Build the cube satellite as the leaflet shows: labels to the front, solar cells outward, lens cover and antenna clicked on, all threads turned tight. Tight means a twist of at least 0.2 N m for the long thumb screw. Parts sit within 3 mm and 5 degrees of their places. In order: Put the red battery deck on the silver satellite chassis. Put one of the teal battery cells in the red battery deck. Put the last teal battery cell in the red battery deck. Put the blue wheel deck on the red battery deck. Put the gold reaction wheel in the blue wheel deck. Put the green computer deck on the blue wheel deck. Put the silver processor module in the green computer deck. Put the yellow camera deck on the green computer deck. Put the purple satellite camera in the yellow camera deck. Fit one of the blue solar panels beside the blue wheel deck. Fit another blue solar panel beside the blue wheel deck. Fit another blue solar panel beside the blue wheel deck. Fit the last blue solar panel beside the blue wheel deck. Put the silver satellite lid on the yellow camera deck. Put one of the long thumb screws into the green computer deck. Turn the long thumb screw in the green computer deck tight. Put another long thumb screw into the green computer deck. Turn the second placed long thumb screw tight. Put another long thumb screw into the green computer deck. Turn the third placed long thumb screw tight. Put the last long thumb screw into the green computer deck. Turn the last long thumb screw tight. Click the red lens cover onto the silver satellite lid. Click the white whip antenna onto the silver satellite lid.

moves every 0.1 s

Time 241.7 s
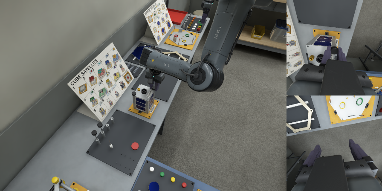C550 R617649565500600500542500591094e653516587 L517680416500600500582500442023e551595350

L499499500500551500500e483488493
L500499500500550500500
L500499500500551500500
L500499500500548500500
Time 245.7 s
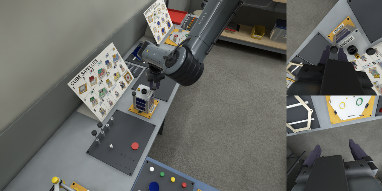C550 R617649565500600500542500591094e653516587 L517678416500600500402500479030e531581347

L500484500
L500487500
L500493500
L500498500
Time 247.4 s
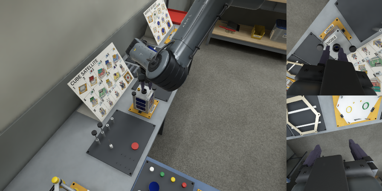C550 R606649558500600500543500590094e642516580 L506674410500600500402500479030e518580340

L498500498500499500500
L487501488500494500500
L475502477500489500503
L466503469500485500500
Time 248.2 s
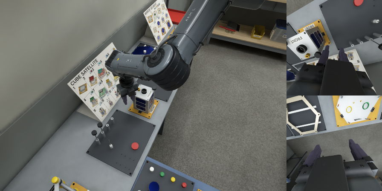C550 R606649558500600500543500590094e642516580 L480676387501600500418501443034e516571333

L461504464500482501500
L460504464500482501503
L460504463500482500500
L460504464500482500500
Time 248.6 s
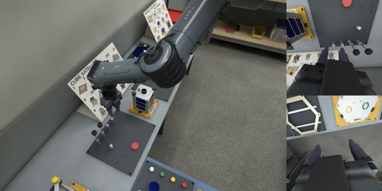C550 R606649558500600500543500590094e642516580 L462678370500600500437501422037e514570334

L461504465499482500500
L464504468499484500500
L469503472500487501500
L483502483500492501500
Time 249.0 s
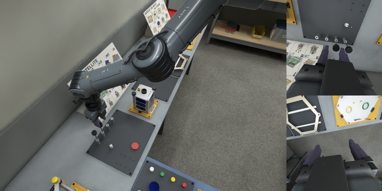C550 R606649558500600500543500590094e642516580 L447680357500600501456501410037e508571341

L495501495
hold
hold
hold
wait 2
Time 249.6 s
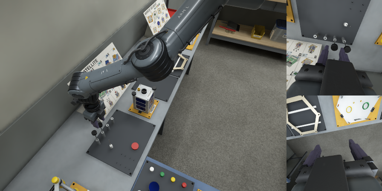C550 R606649558500600500543500590094e642516580 L447680357500600500457500410037e508572342

L499505499
L499510499
L500512500
L500511500
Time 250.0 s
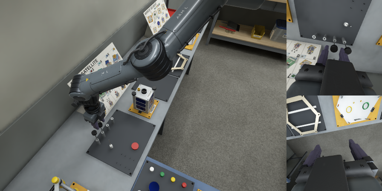C550 R606649558500600500543500590094e642516580 L447683357500600500457500410037e507573344

L500506500
hold
L500500499499499500500
L500500499499499500463
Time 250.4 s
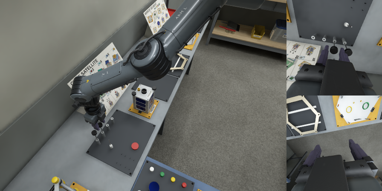C550 R606649558500600500543500590094e642516580 L446685357500600500457500410037e507574346

L500500500500500500500
L500500500
hold
hold
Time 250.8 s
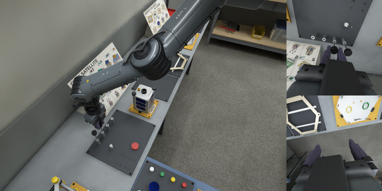C550 R606649558500600500543500590094e642516580 L446685357500600500457500410024e507574346

hold
hold
hold
L500484500
L500468500
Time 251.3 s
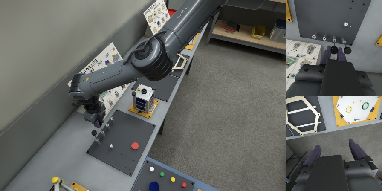C550 R606649558500600500543500590094e642516580 L446680357500600499457499410024e507573344

L500457500
L503454504
L511459514e508484481
L519467525
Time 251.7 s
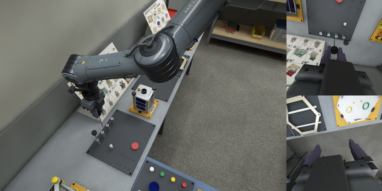C550 R606649558500600500543500590094e642516580 L450662361499600499457499410024e510564333

L525476534
L527480537
L528482538e500494496
L528483538e494490499
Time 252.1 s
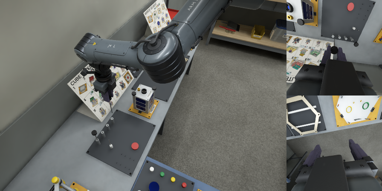C550 R606649558500600500543500590094e642516580 L462653377499600499457499410024e512561330

L528483538e490488502
L528483538e488489505
L529483538e486491508
L529483538e484493511
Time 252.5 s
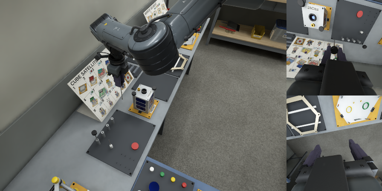C550 R606649558500600500543500590094e642516580 L475645394499600500457499410024e507556331

L528484538e482495515
L528486538e480496520
L529492540e478499525
L529500540e477501530
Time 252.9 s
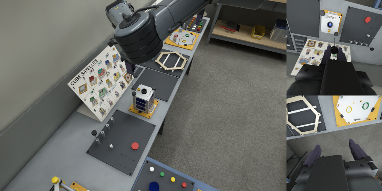C550 R606649558500600500543500590094e642516580 L488640411500600500457500410024e498554340

L528510537e478503533
L524517533e481504532
L516523522e487504525
L508523511e495506514
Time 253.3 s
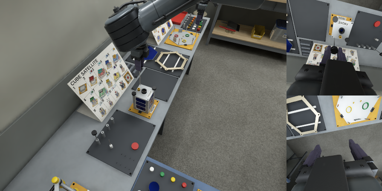C550 R606649559500600500543500590094e642516580 L497649423500600499457499410024e490556354

L503514503
hold
hold
L500500500
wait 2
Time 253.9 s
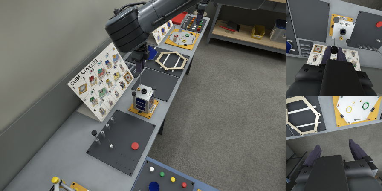C550 R606649558500600500543500590094e642516580 L497651423500600500457500410024e490557355

hold
L500501503
L500502506
L499504506
L499506504
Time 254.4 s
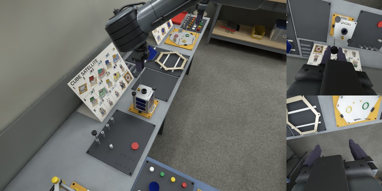C550 R606649558500600500543500590094e642516580 L497652425500600500457500410024e490558357

L500507501
L501507500
L500505500
hold
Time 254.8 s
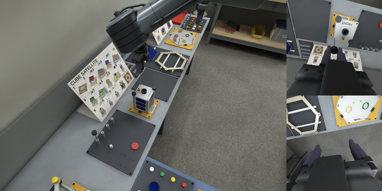C550 R606649558500600500543500590094e642516580 L497655426500600500457500410024e490560358

hold
hold
hold
L500515499
L500531499
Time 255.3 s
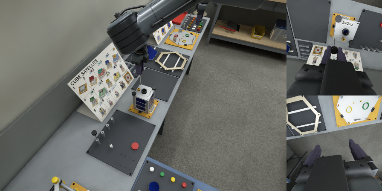C550 R606649558500600500543500590094e642516580 L497660425500600500457500410024e491561358

L502538500501500500500
L501538500
L501534499
L501529500
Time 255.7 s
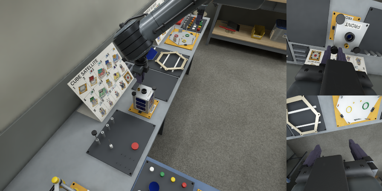C550 R606649558500600500543500590094e642516580 L497675425500600500457500410024e494568360

L500520500
L500511500
hold
L500502500
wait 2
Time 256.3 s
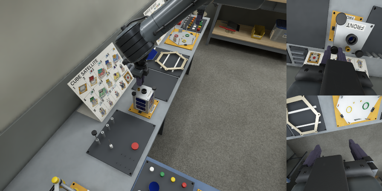C550 R606649558500600500543500590094e642516580 L497680425500600500457500410024e495571361

L500502500500521500500
L500502500500543500500
L500502500500550500500e490489509
L500502500500551500500
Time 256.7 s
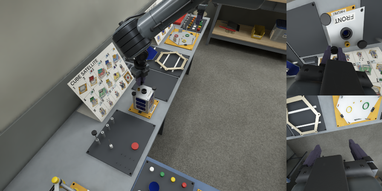C550 R606649558500600500543500590094e642516580 L497680425500600500419500442024e492568364

L500502500500551500500
L500502500500551500500
L500502500500551500500
L500502500500551500500
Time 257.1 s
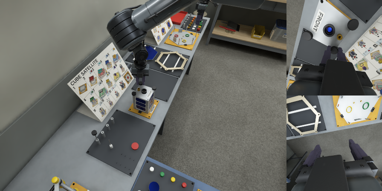C550 R606649558500600500543500590094e642516580 L498680426500600500401500516024e489563367

L499502500500550500500
L499502500500551500500
L499502500500551500500
L499502500500547500510e492488513
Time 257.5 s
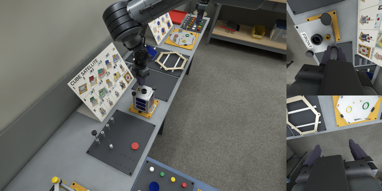C550 R606649558500600500543500590094e642516580 L498680425500600500441500581024e485559372

L499502500500529500506
L499502500500510500500
hold
hold
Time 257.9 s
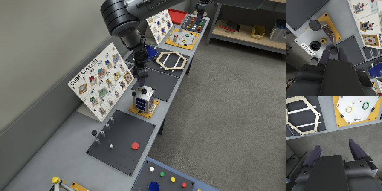C550 R606649558500600500543500590094e642516580 L497680425500600500463500593030e484557374

hold
L500499500500496500500
L500500500500478500500
L500500500500458500500
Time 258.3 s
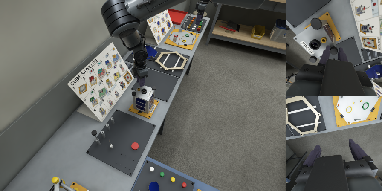C550 R606649558500600500543500590094e642516580 L497680426500600500450500587030e485558373

L500500500500448500500
L500500500500447500500
L500500500500447500500
L500500499500447500500
